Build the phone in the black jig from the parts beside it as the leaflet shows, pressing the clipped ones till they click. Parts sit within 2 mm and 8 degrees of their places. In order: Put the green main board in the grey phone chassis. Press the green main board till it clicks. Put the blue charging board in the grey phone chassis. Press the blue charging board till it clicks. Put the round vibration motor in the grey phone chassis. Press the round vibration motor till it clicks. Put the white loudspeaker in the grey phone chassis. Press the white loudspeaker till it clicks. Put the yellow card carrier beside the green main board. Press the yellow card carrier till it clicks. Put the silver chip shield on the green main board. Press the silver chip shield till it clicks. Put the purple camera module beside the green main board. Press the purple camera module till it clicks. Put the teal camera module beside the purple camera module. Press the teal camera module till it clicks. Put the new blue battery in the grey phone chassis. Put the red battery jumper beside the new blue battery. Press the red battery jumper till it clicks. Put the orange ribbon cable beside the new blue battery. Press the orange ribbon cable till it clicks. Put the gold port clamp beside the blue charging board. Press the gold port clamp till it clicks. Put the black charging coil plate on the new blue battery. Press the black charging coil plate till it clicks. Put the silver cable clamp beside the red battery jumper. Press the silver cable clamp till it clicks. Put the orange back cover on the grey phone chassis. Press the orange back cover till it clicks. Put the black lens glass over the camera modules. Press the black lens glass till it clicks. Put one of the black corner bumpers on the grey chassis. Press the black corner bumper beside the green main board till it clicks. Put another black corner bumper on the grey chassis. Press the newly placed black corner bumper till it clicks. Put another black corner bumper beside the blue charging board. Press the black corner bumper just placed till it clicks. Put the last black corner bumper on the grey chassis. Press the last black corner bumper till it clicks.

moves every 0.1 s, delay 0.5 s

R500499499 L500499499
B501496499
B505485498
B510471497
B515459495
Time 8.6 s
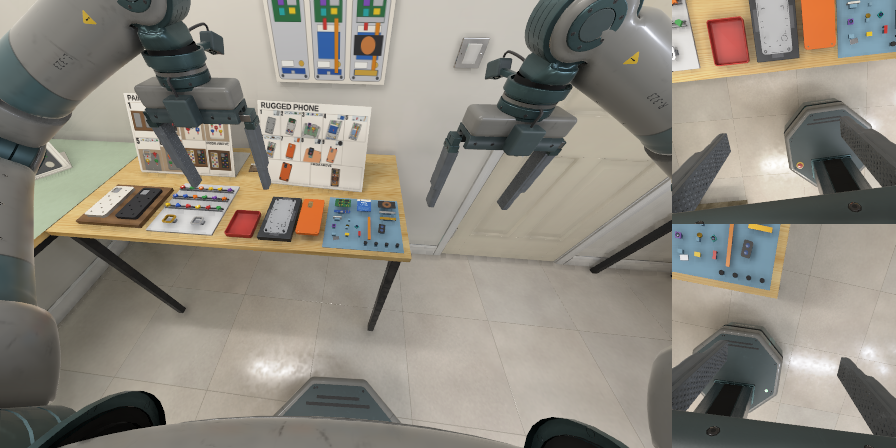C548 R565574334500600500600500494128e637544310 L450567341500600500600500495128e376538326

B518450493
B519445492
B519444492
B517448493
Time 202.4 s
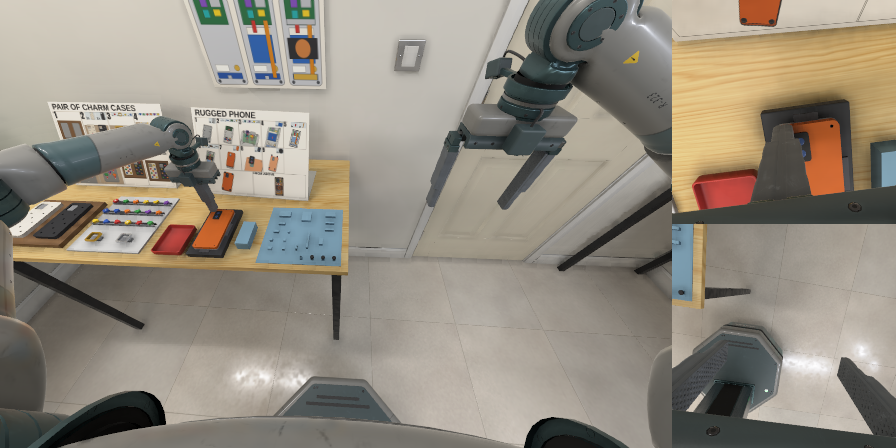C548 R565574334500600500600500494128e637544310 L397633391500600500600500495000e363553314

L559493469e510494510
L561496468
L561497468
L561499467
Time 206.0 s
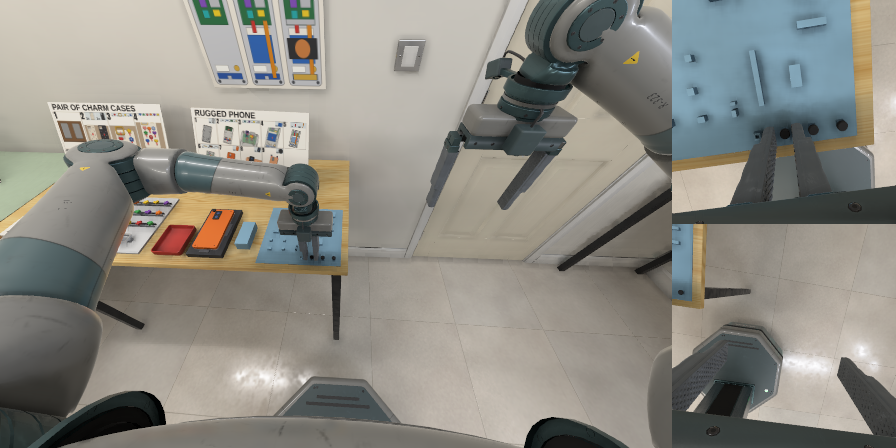C548 R565574334500600500600500494128e637544310 L483640346500600500600500494019e399559340

L499499499500500500496
hold
L500499499500500500497
hold
hold
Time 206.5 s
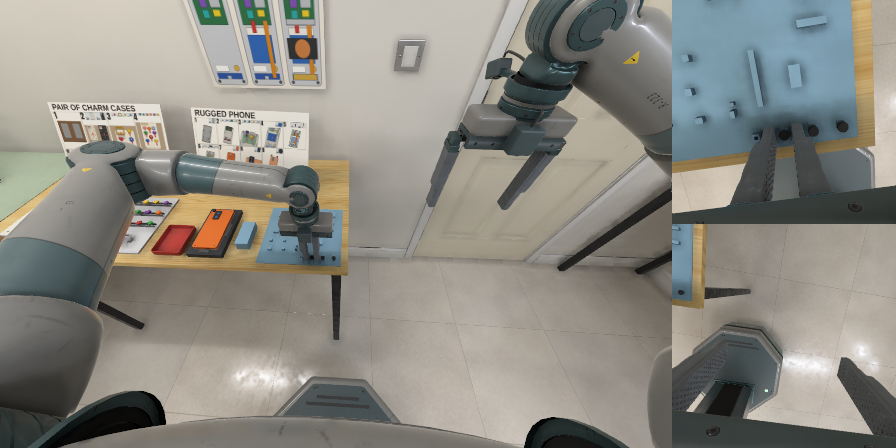C548 R565574334500600500600500494128e637544310 L483640346500600500600500494015e399560340

L499496499
L499492499
L499488499
L498487500
L491483505e494486498
L481480511
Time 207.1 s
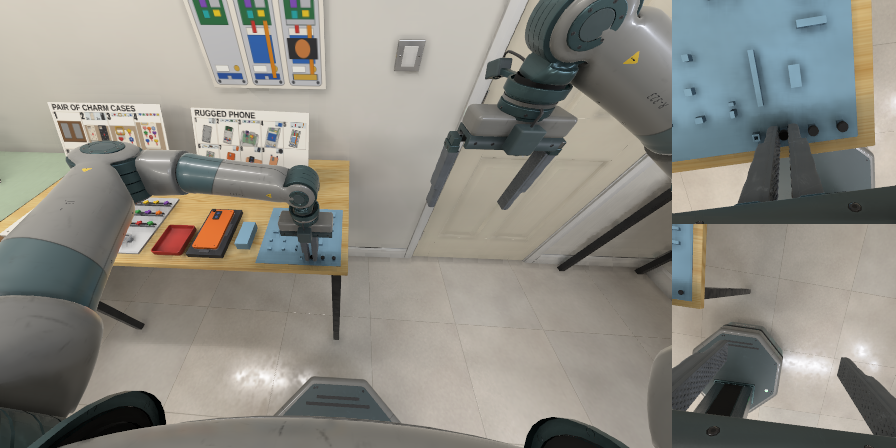C548 R565574334500600500600500494128e637544310 L483640346500600500600500494011e399560340

L467478520
L455481526
L448484531
L444487532
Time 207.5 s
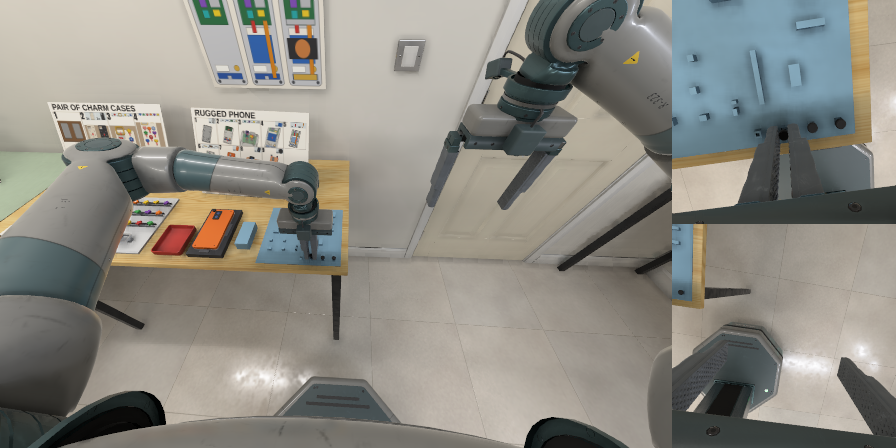C548 R565574334500600500600500494128e637544310 L483637346500600500600500494011e398557339

L443489533
L443491533
L443493534
L443495534e476496482
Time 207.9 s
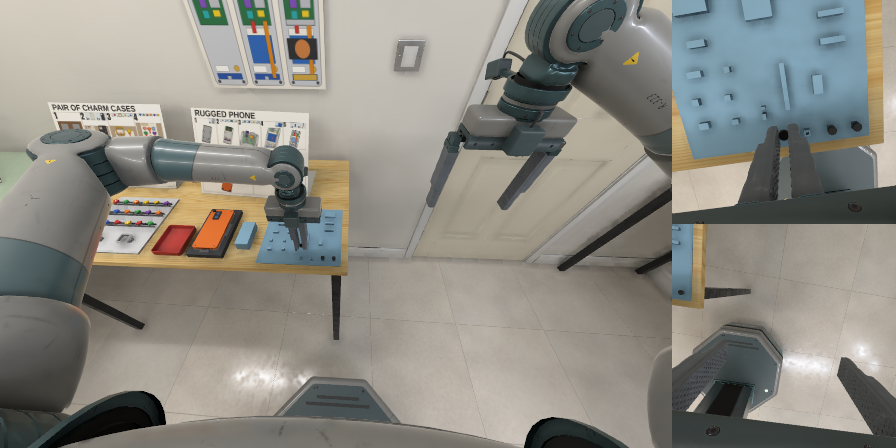C548 R565574334500600500600500494128e637544310 L472630353500600500600500494011e387552334

L442496534e480497483
L442498533e484498486
L443500534e487499488
L443502533
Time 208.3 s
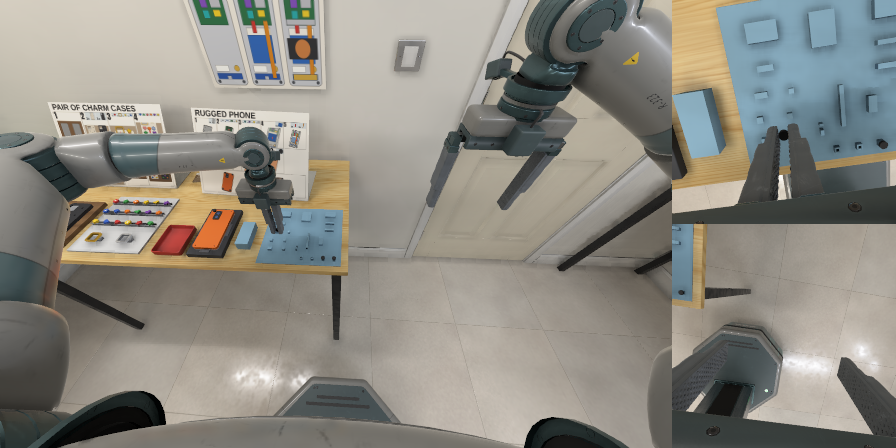C548 R565574334500600500600500494128e637544310 L453627365500600500600500494011e376550326

L446506532
L451510529
L462514522
L474516515
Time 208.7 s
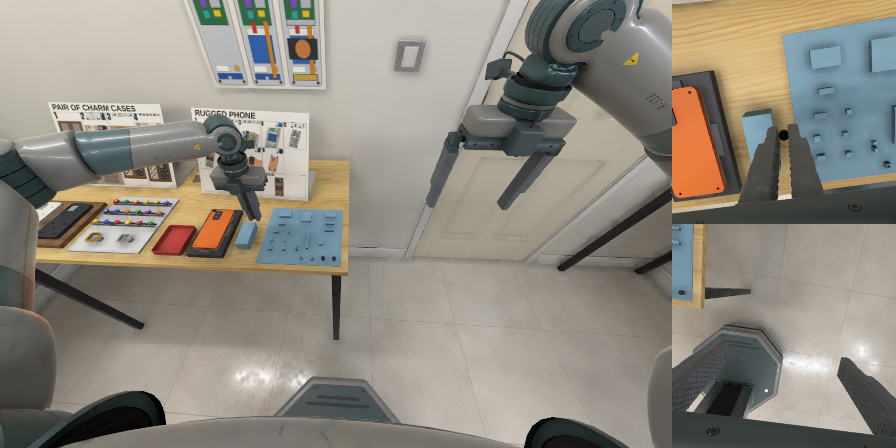C548 R565574334500600500600500494128e637544310 L434626377501600499600499494011e369549321

L487512507
hold
L499501500
hold
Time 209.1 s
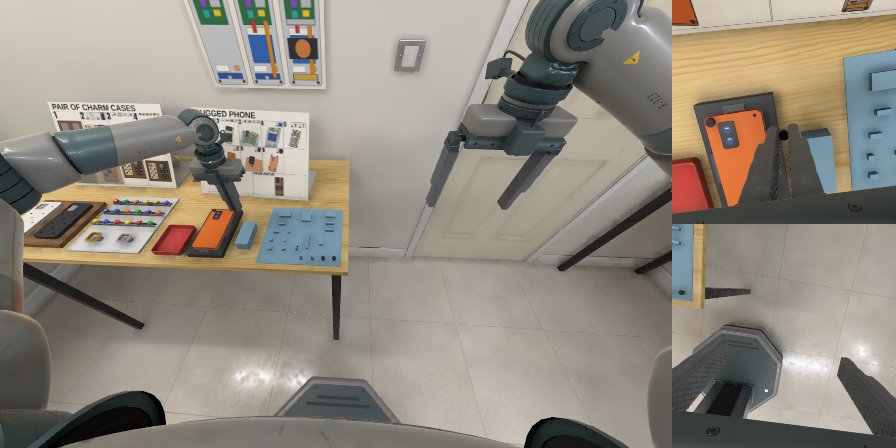C548 R565574334500600500600500494128e637544310 L416628387501600499600499494011e367551318

hold
hold
hold
L502499499
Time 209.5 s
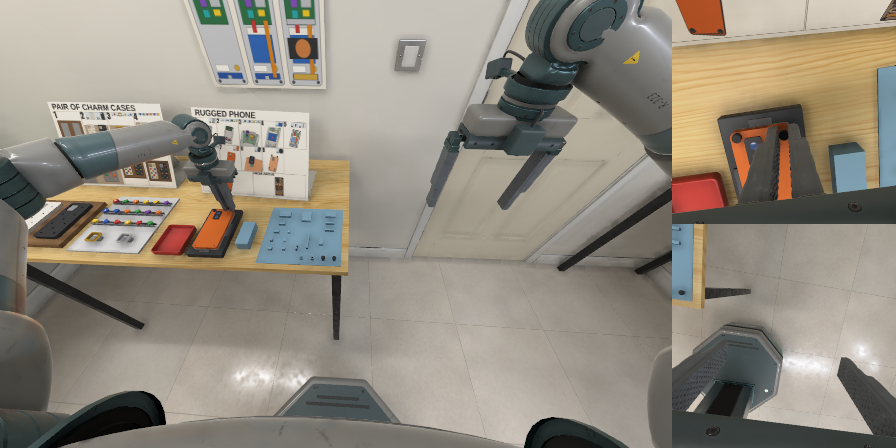C548 R565574334500600500600500494128e637544310 L411632390500600500600500494011e367552318

hold
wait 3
L499500499500499500500
L499501499
L499503499
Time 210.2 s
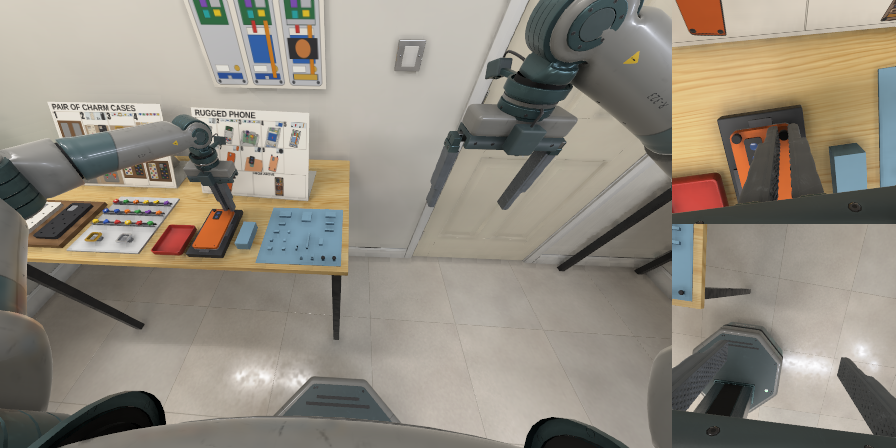C548 R565574334500600500600500494128e637544310 L411632390500600500600500494011e367552318

L500503499500499500500
L500504499
L500503499
L500502499
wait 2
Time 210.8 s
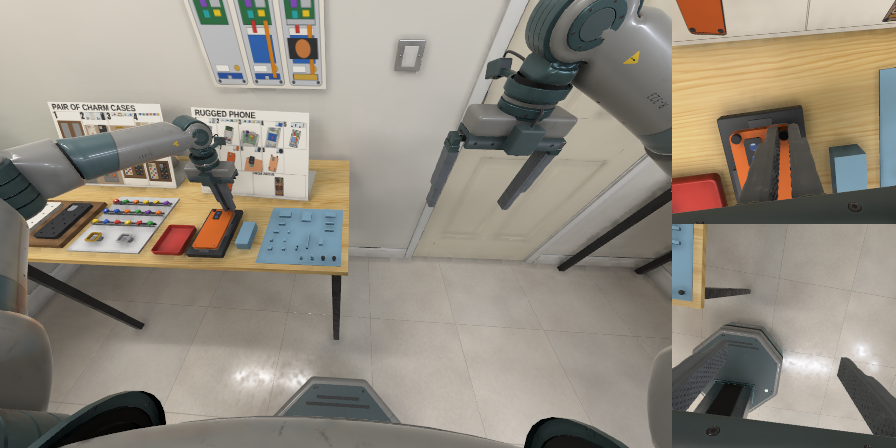C548 R565574334500600500600500494128e637544310 L411633390500600500600500495011e367553318

hold
L500500500500500500495
hold
hold
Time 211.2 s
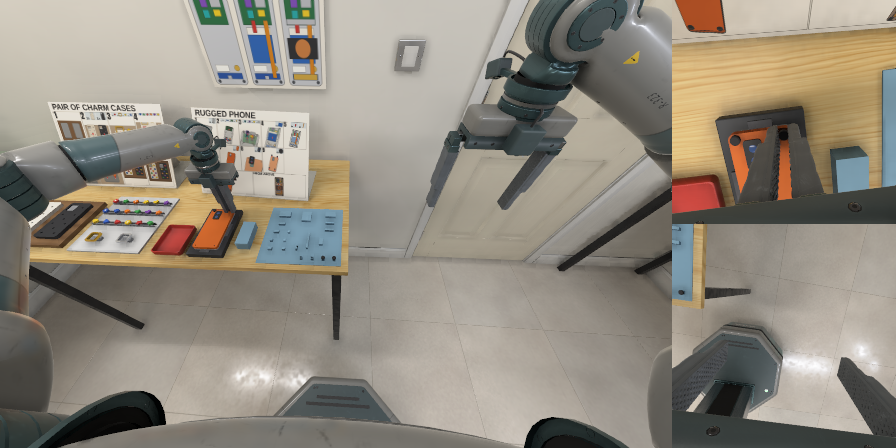C548 R565574334500600500600500494128e637544310 L411634390500600500600500496011e367554319

L500500500501500501515
L500500500501500501506
L501499499
L501493498
L501488498
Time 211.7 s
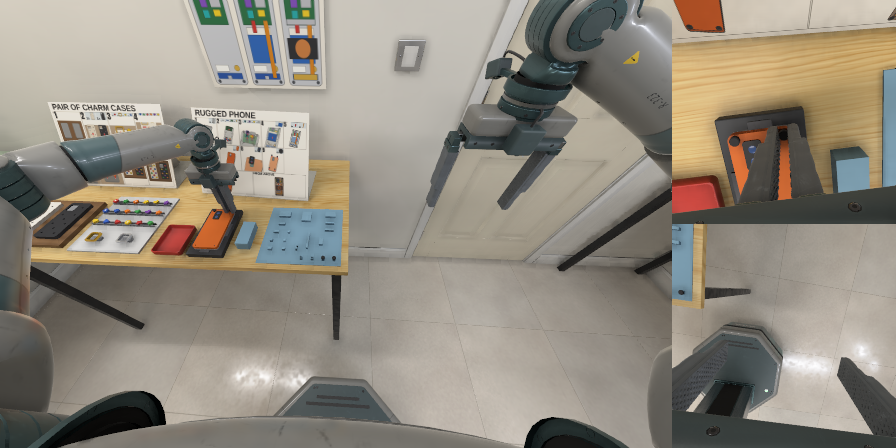C548 R565574334500600500600500494128e637544310 L411635390500600499600500496011e367554319

L500488499
hold
hold
hold
